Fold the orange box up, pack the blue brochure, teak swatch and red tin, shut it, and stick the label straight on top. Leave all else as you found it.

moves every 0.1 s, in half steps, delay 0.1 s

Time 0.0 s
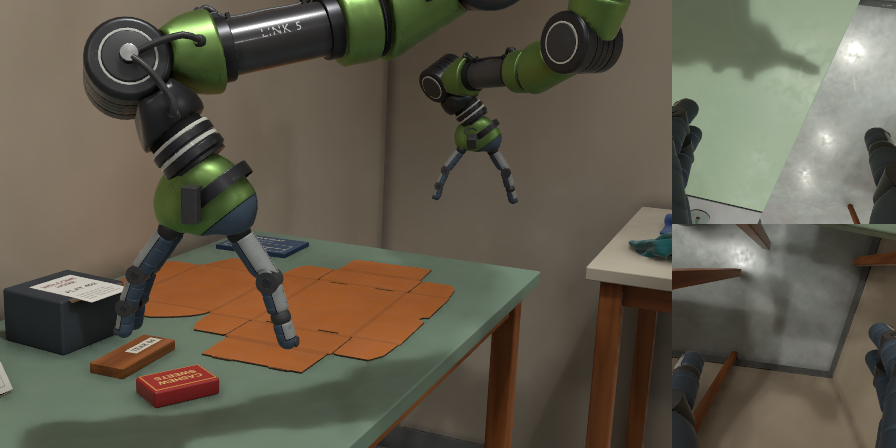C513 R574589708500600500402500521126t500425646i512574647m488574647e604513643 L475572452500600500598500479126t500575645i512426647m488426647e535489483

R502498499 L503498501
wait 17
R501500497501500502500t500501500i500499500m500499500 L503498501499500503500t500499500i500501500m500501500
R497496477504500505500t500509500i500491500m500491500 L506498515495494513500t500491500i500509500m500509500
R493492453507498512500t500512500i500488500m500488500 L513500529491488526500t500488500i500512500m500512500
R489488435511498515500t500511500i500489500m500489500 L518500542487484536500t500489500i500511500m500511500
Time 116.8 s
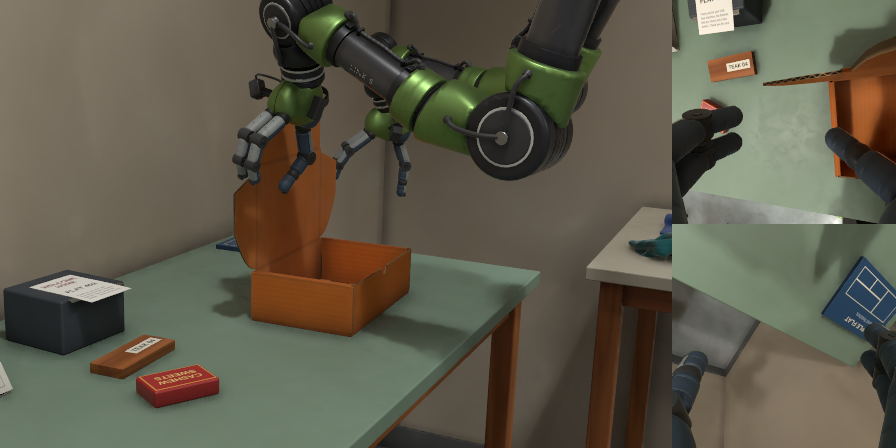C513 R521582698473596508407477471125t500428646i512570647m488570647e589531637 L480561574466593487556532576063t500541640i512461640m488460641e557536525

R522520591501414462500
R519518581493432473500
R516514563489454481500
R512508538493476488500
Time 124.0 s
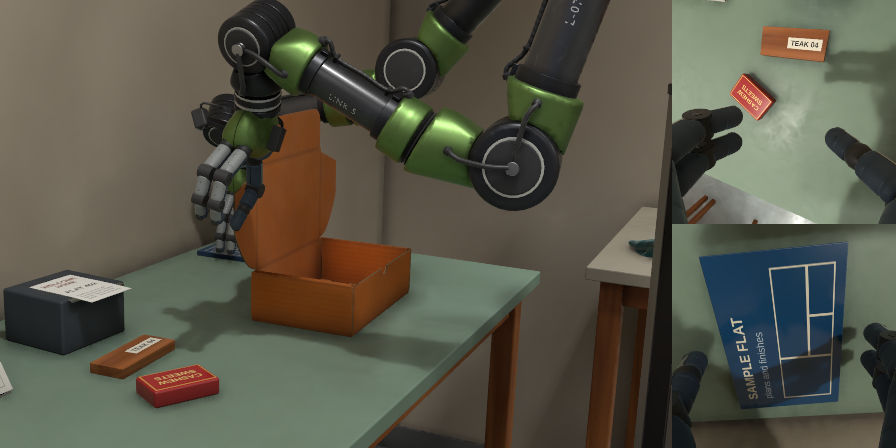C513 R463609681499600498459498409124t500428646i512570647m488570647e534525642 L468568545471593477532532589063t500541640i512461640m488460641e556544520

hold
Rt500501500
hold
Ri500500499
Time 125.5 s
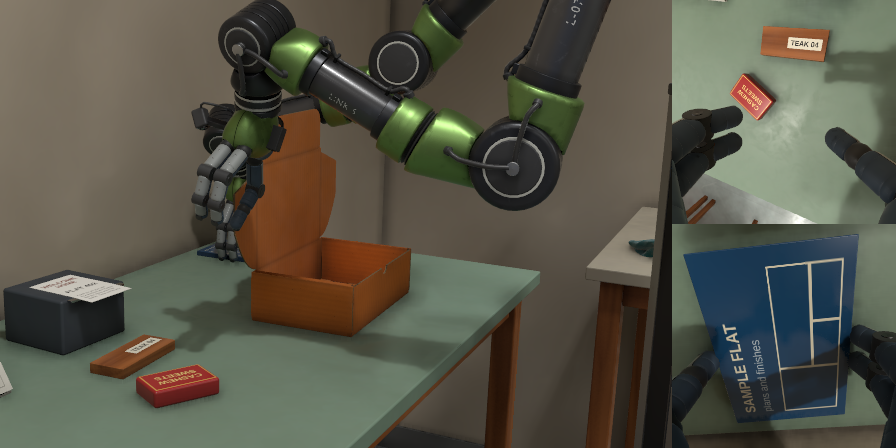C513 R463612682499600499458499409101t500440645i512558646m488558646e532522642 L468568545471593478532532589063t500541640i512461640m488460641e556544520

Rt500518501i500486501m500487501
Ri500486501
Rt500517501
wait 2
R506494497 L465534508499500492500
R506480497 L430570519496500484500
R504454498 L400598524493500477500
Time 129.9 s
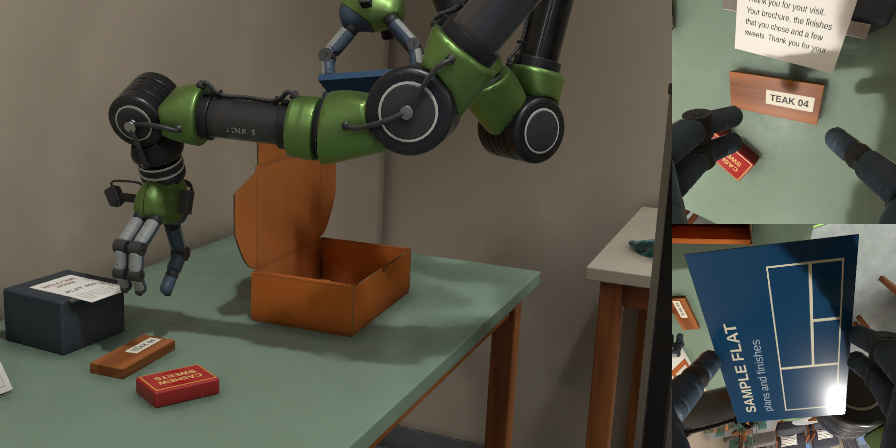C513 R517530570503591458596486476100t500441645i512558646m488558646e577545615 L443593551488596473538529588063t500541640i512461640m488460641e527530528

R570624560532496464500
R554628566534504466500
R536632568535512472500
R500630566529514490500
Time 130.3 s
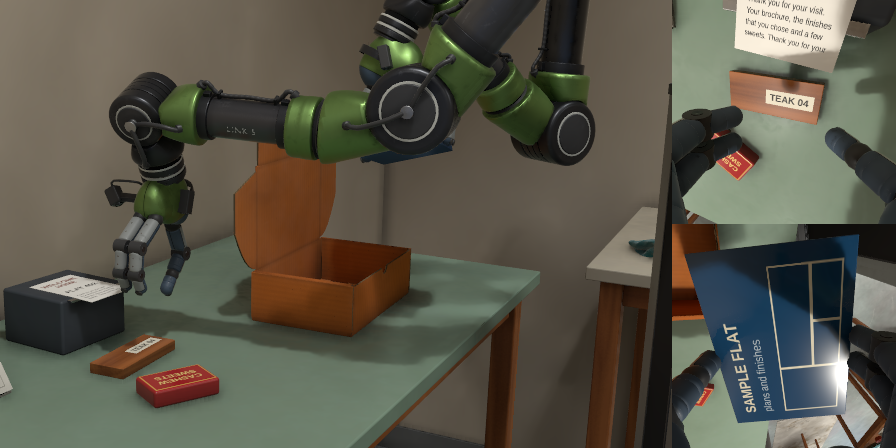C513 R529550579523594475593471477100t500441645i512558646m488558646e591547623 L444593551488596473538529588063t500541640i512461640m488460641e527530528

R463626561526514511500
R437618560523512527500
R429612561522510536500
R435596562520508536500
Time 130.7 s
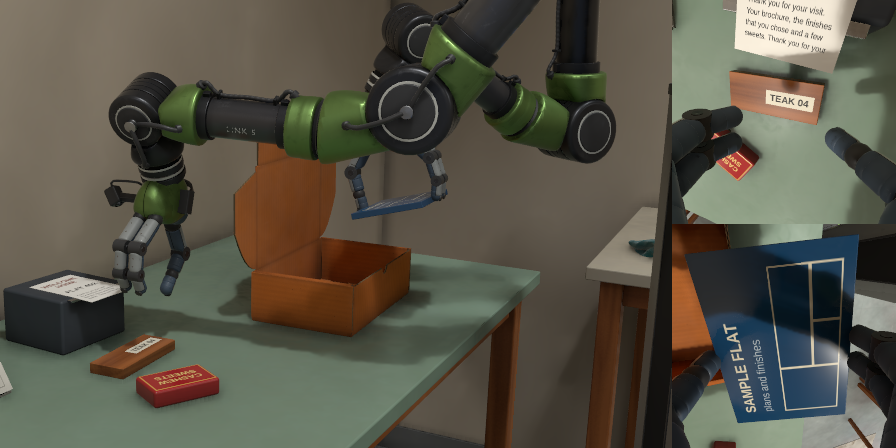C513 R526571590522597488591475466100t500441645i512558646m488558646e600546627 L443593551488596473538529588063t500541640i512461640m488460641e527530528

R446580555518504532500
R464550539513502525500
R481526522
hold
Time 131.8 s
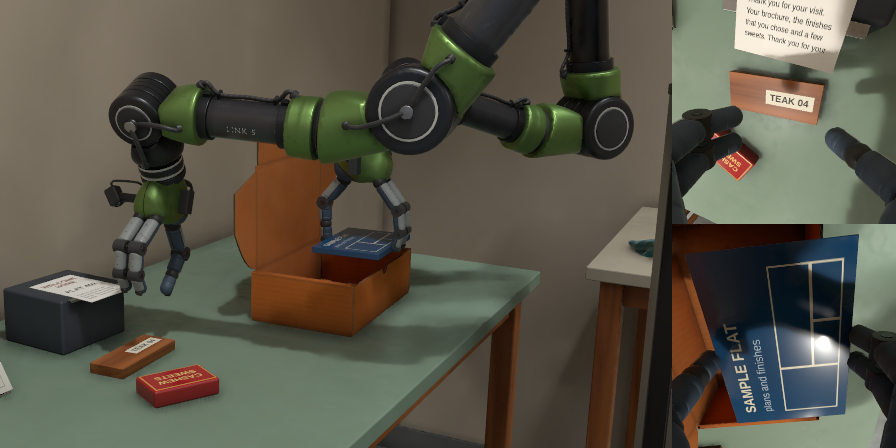C513 R515586601502600499592498461100t500441645i512558646m488558646e607545630 L443593551488596473538529588063t500541640i512461640m488460641e527530528

hold
R475506511
R452516520
R444536523 L502498500
R454556520 L502498500
R473572511
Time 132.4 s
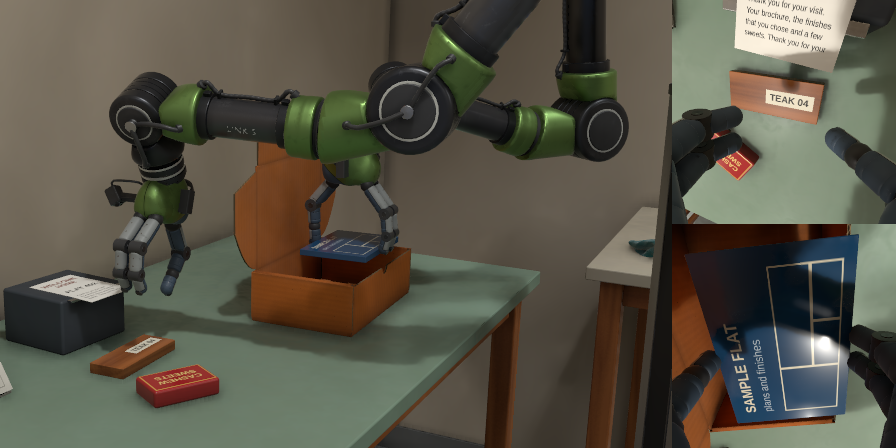C513 R509589603502600499592498461100t500441645i512558646m488558646e604546628 L444593551488596473538529588063t500541640i512461640m488460641e527530528

R489578507
R500574502
R502566500
R504554500
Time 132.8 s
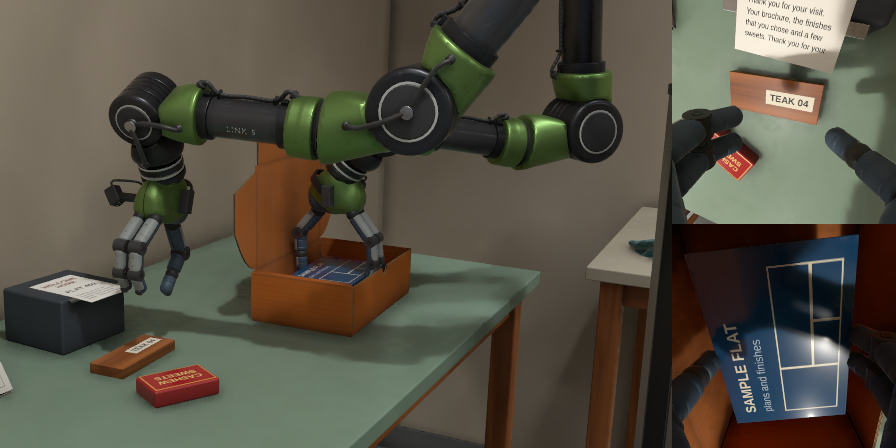C513 R505601604502600499592498461100t500441645i512558646m488558646e602546627 L443593551488596473538529588063t500541640i512461640m488460641e527530528

R502544500
R502534500
R502526500
R502516500
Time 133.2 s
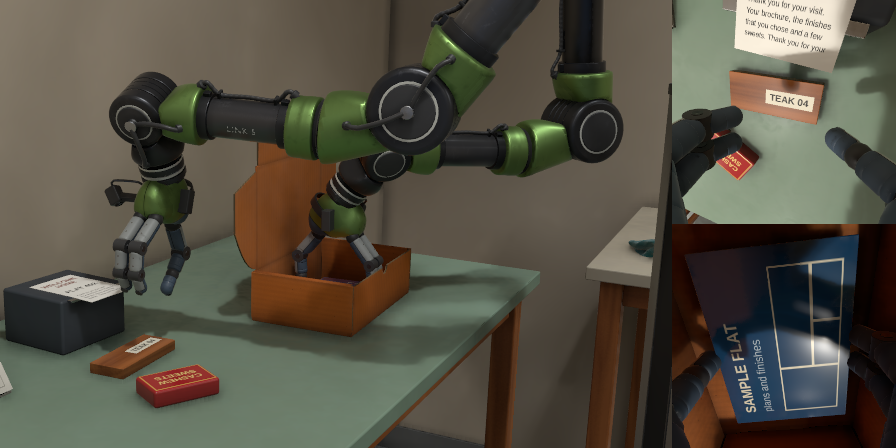C513 R506609604502600499592498461100t500441645i512558646m488558646e602546627 L444593551488596473538529588063t500541640i512461640m488460641e527530528

hold
hold
hold
hold
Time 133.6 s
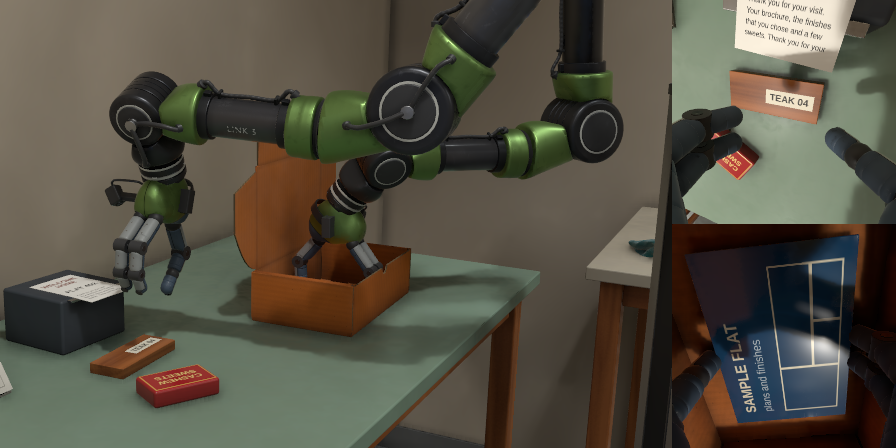C513 R506611604501600499592498461100t500441645i512558646m488558646e602546627 L444593551488596473538529588063t500541640i512461640m488460641e527530528

Rt500513501i500489501m500491501 L502528498
R502496500t500504501i500496501m500497501 L503556496
R502472500t500499500i500501500m500501500 L503574494
R502442500t500498500i500502500m500502500 L503572496500498500500
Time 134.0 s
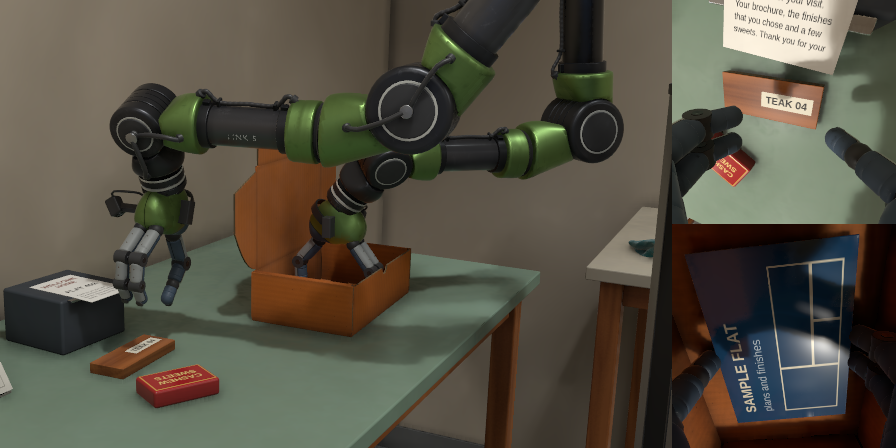C513 R506611604501600499592498461101t500440645i512558646m488559646e602546627 L444598550489596473538529588063t500541640i512461640m488460641e527529528

R504404498t500497500i500503500m500503500 L502562498
R513382494t500496500i500504500m500504500 L502552496
R537380486m500503500 L496534480
R558396477t500498501 L487518463
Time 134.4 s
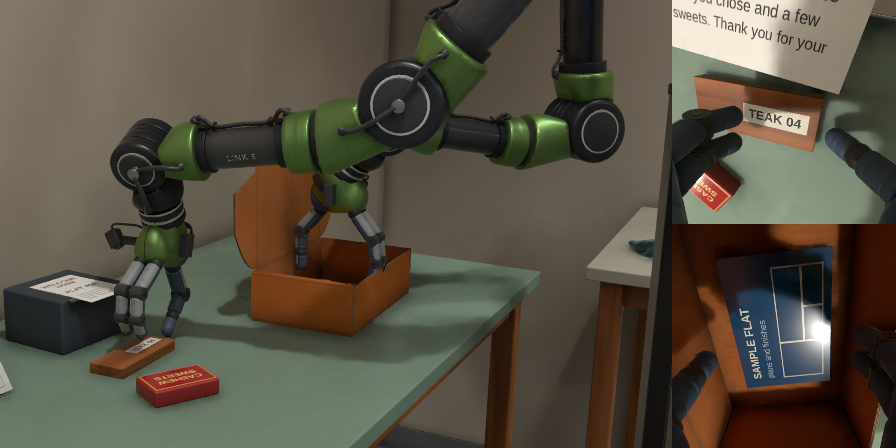C513 R506597604501600499592498461108t500436645i512562646m488562647e603546627 L444609550489596473537529588063t500541640i512461640m488460641e524528528

R552430480t500500501 L480506448
R533462486 L477500442
L476500438
L477500442
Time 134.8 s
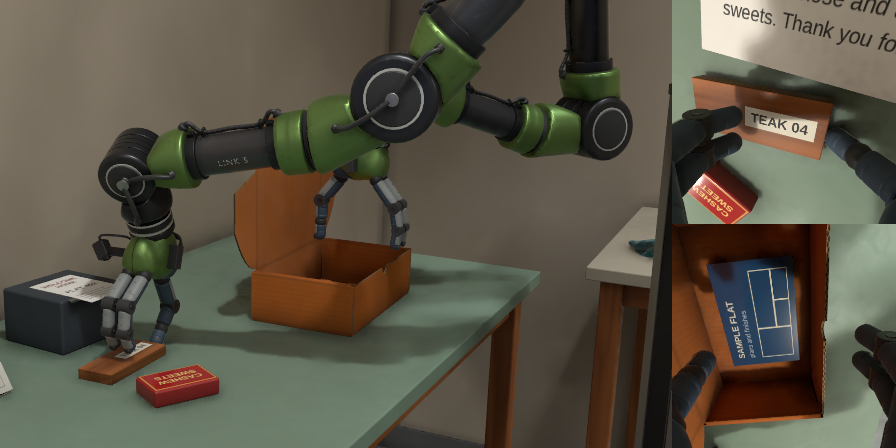C513 R514585601501600499592498461110t500436645i512563646m488563647e606545630 L440610542489596473537529588063t500541640i512461640m488460641e521526526

L485500458
L493496477
L501474494
L505450505
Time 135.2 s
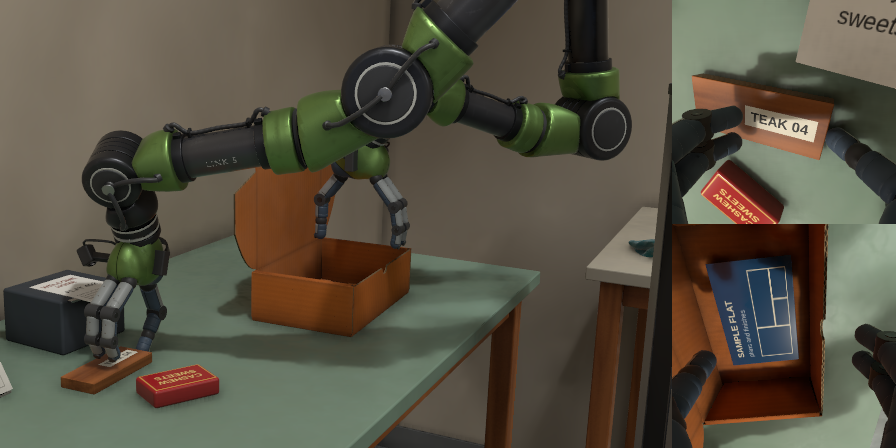C513 R514585601502600499592498461110t500436646i512563646m488563647e606545630 L438610536489596473537529588063t500541640i512461640m488460641e519524523

L507440511
L507448509
L507466505
R502500500
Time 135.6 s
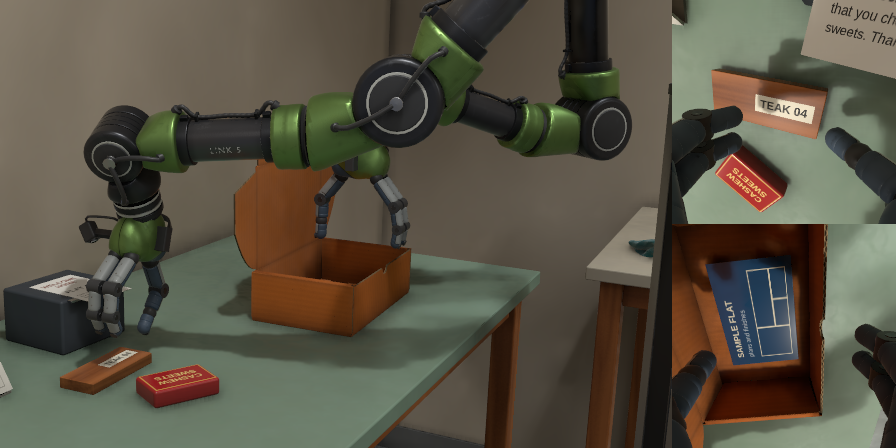C513 R514585601502600499592498461110t500436646i512563646m488563647e606545630 L438602537489596473537529588063t500541640i512461640m488460641e522527523

hold
hold
hold
Rt500508500i500491500m500491500 L498496496506470499500
Rt500512500i500487500m500488500 L493496491512440499500
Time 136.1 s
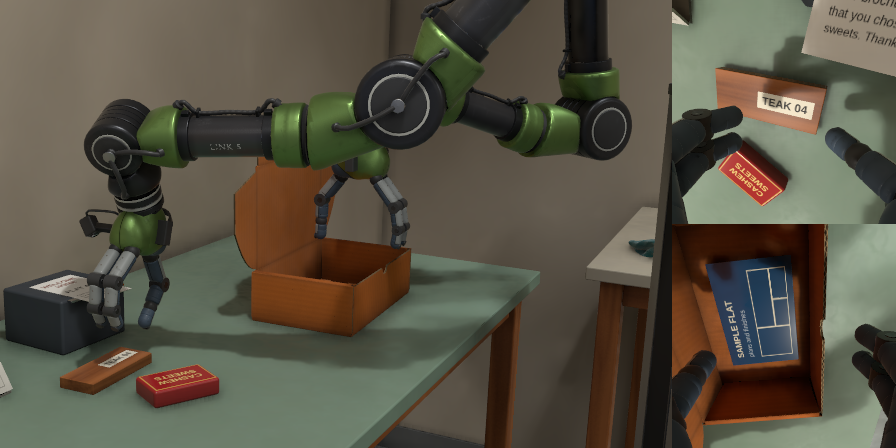C513 R514585601502600499592498461110t500436646i512563646m488563647e606545630 L439601537489596473537529588063t500541640i512461640m488460641e523527523

Rt500512500i500487500m500488500 L490496487516416498500
Rt500512500i500487500m500488500 L490496485518406498500
Rt500512496i500487494m500488495 L492496485520404502500
Rt500512493i500487491m500488492 L492498483519402504500
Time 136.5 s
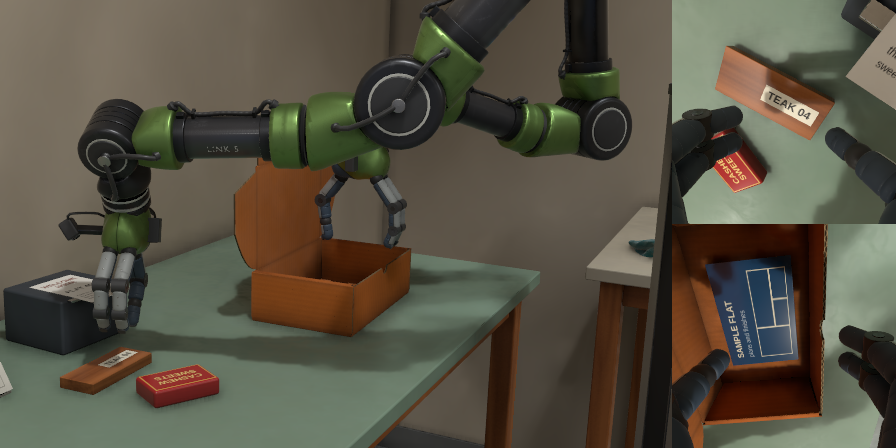C513 R514585601502600499592498461084t500448646i512549646m488550646e606545630 L437600536500597478501522597063t500541640i512461640m488460641e522527521

Rt500513487i500487485m500487485 L494502485519402508500
Rt500507494i500499500m500498499 L494504485517402510500
Rt500505499i500498500m500497500 L494506487518402512500
Rt500503494i500498496m500497495 L497510488516406512500
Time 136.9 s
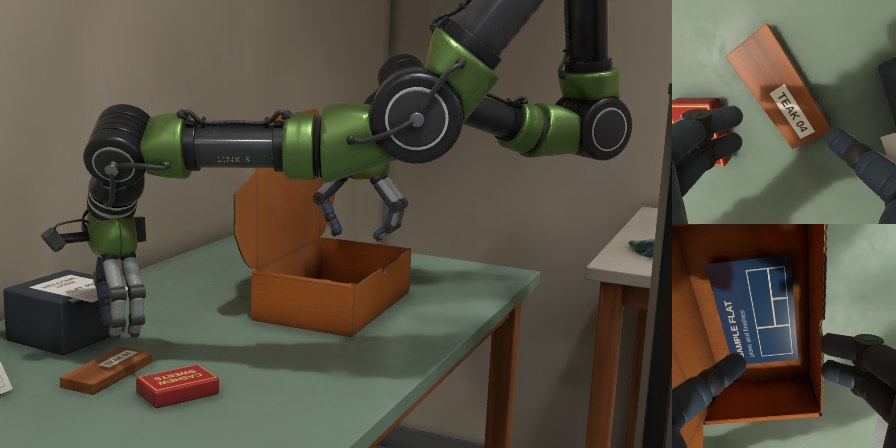C513 R514585601502600499592498461054t500464635i512534635m488535636e606545630 L436601533506599490449512585063t500541640i512461640m488460641e527531517

Rt500503499i500496496m500495496 L497522492512414513500
Rt500506497i500495496m500495496 L499530494508428513500
Rt500499499i500502500m500502500 L500526498505454509500
Rt500502498i500499499m500499499 L502518498503476506500
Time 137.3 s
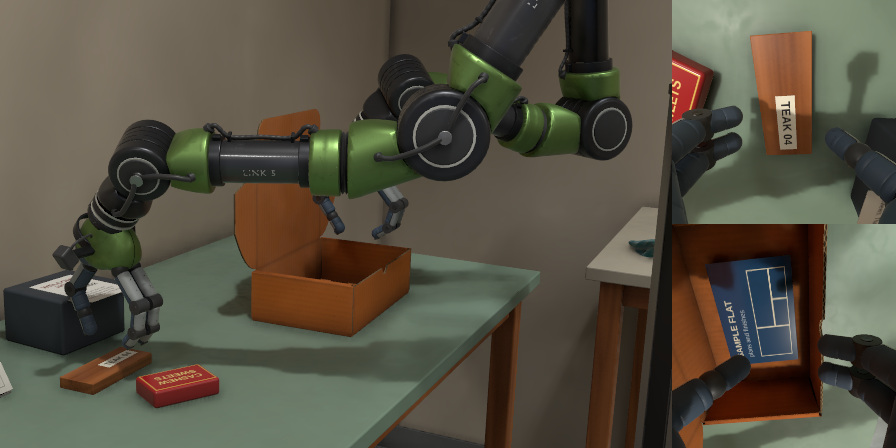C513 R514585601502600499592498461048t500467634i512532634m488532634e606545630 L435604532502600499414502551063t500541640i512461640m488460641e534535517

Rt500498496i500500497m500500497
Rt500500499i500499499m500499499
Rt500499498i500500498m500500498
Rt500502499i500499499m500499499
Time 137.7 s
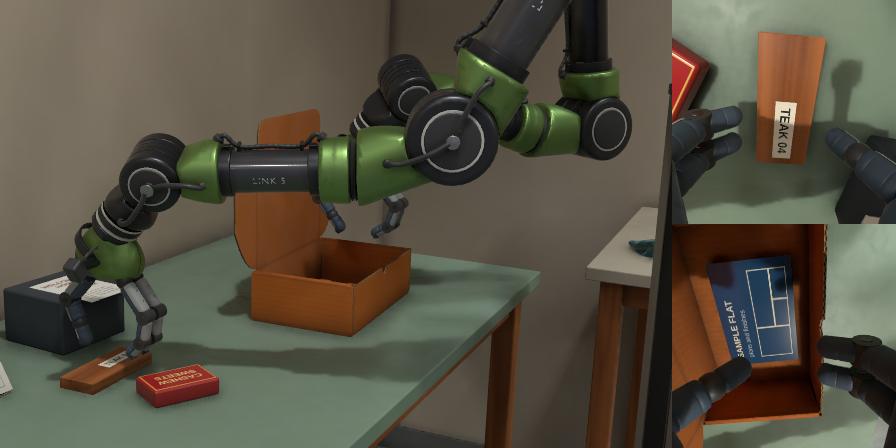C513 R514585601502600499592498461047t500468631i512531632m488531632e606545630 L435606531500600500409500542063t500541640i512461640m488460641e536536517

Rt500499500i500502500m500502500
Rt500503499i500499500m500499500
Rt500499499i500501499m500501499 L502510500
Rt500499499i500500499 L504530500
L504540500500502500500
L504536500
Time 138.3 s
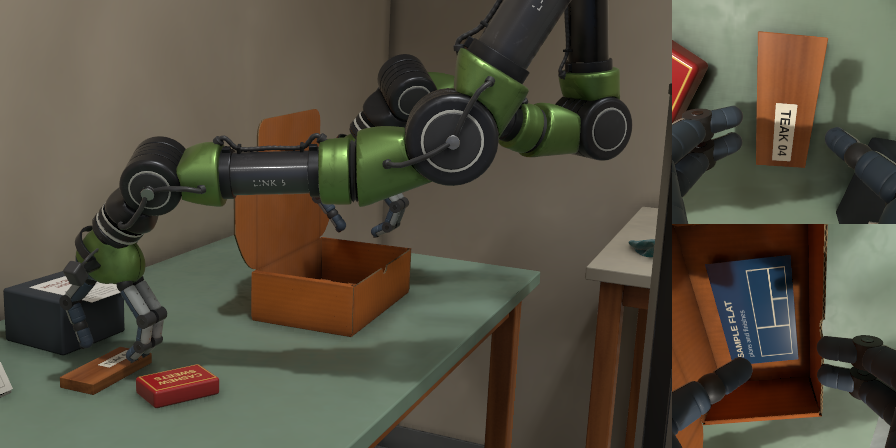C513 R514585601502600499592498461046t500468629i512531631m488531631e606545630 L435608531500600500409500542063t500541640i512461640m488460641e536536517

L504524500
hold
L502504500
hold
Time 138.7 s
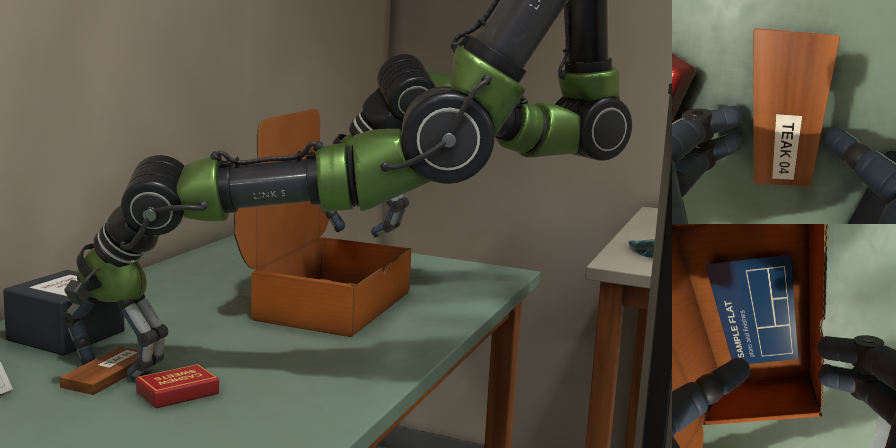C513 R514585601502600499592498461048t500467629i512531631m488532631e606545630 L435613531500600500410500543063t500541640i512461640m488460641e535536517

hold
hold
L502506500t500492490i500508490m500509490
L502512500t500488490i500512490m500512490
L502512500t500489491i500511492m500511491
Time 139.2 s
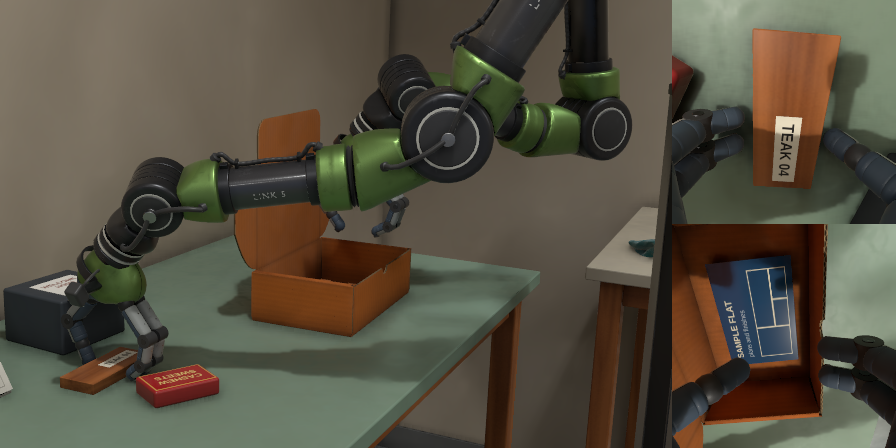C513 R514585601502600499592498461048t500467629i512531631m488532631e606545630 L435614531500600500410500543054t500537636i512466636m488465637e535536517

Lt500501500i500498500m500498500
Lt500499502i500499502m500499502
Lt500495501i500502501m500502502
Lt500491498i500506499m500505499
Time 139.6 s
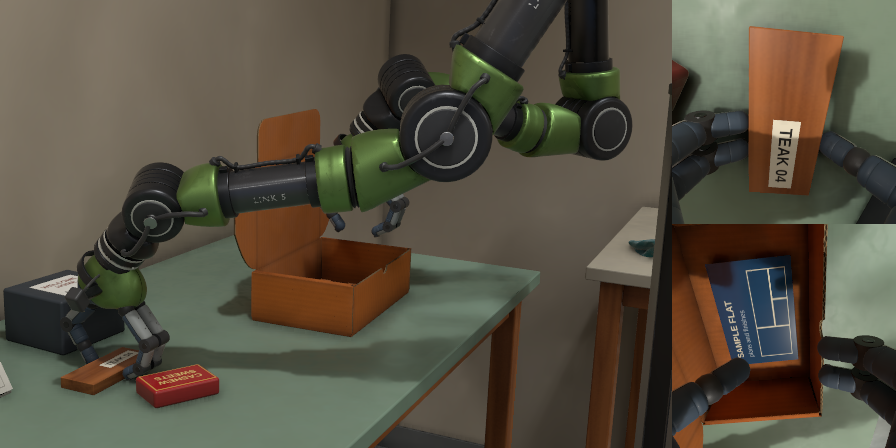C513 R514585601502600499592498461048t500467629i512531631m488532631e606545630 L435615531500600500410500543049t500533633i512468633m488467634e534535517

Lm500505499
Lt500493497m500505498
Li500506498
Lm500505498
hold
R525486505 L502494500i500505498
R568466512 L502482500
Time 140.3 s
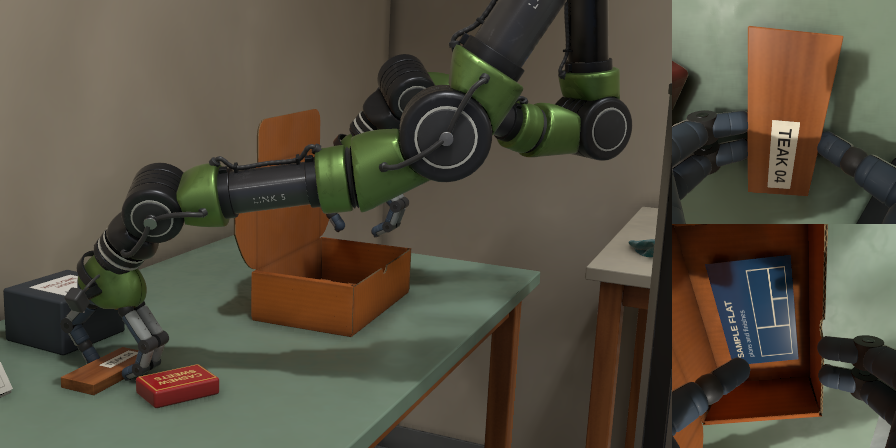C513 R514585601502600499592498461048t500467629i512531631m488532631e606545630 L435615531500600500410500543045t500531632i512469633m488469633e534535517

R605448520 L506462501500502500500
R624440523 L514438500500506500500
R612444523 L540420501500518500500
R587456518 L574410499500534500500
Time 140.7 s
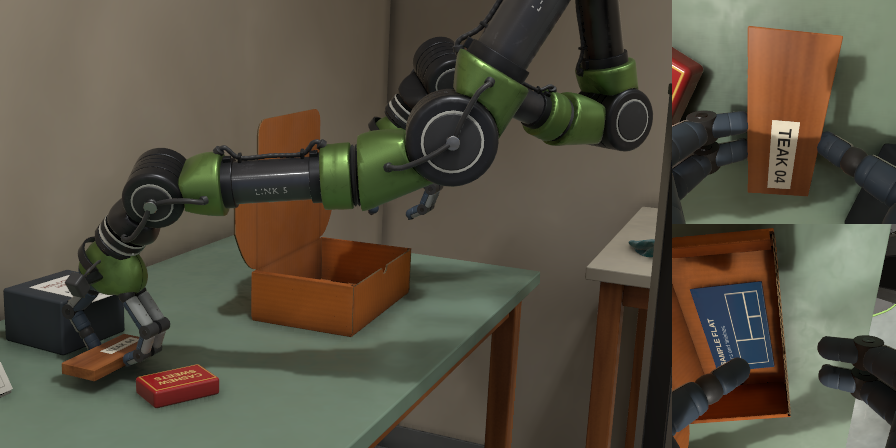C513 R529578604501600499592498461048t500467629i512531631m488532631e617543636 L436609531500600500410500544045t500531632i512469633m488469633e536536517

R556470511 L605410499500548500500
R531484504 L625412499500558500500
L635416502500562500500
L640422509500564500500
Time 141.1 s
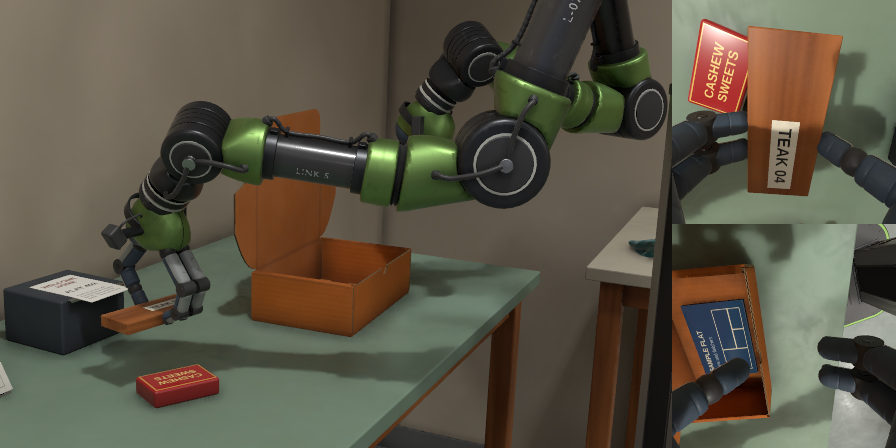C513 R538573606501600499592498461048t500467629i512531631m488532631e624539643 L452595531499600500425500566045t500531632i512469633m488469633e550542515

L642432527500564498500
L641444547500566498500
L634460574500566498500
L622478596500566498500
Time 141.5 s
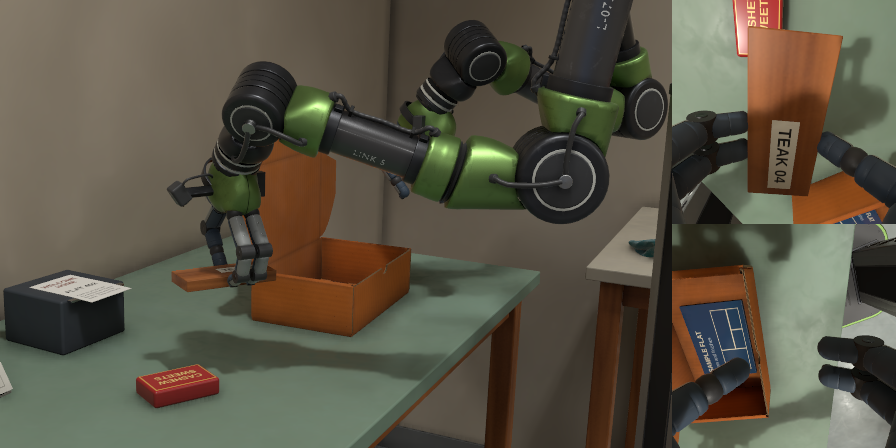C513 R538573606502600499592498461048t500467629i512531631m488532631e625539643 L474584536499600500452500588045t500531632i512469633m488469633e566546514

L608496614500564498500
L598508627502564498500
L589518634502564498500
L585522637502564498500
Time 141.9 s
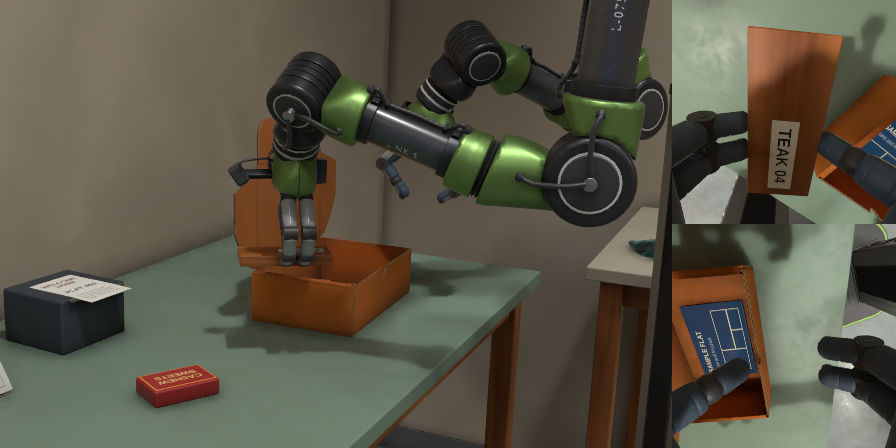C513 R538573606502600499592498461048t500467629i512531631m488532631e624539643 L492583554499600500486500599045t500531632i512469633m488469633e575547515

L585524637502564498500
L583524637502564498500
L578522630502558498500
L570520614502548500500
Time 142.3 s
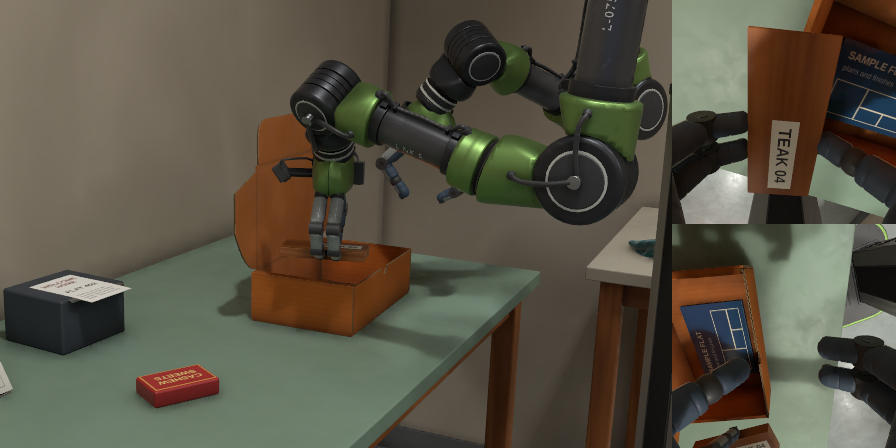C513 R538573606502600499592498461048t500467629i512531631m488532631e624539643 L505587576500600499521501598045t500531632i512469633m488469633e575547516

L555514588502534500500
L535510556
L518504528
hold
